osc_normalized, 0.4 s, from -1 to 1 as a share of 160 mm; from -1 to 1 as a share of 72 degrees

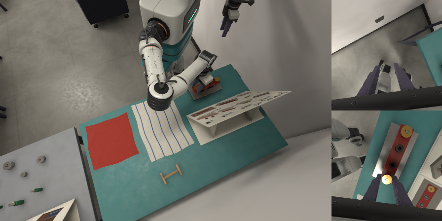R 304 -206 926, 0 0 -100, 90 -44 0, 36. L 300 214 980, 0 0 -100, 52 -85 0, 46. Base. Camera 370 -685 1758, -18 30 -94, 89 46 -2

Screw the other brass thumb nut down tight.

[0.000, 0.005, 0.000, 0.001, 0.000, 0.005, 1.00, 0.000, 0.000, 0.000, 0.000, 0.000, 0.000, 0.28, 0.000, 0.000, 0.000]
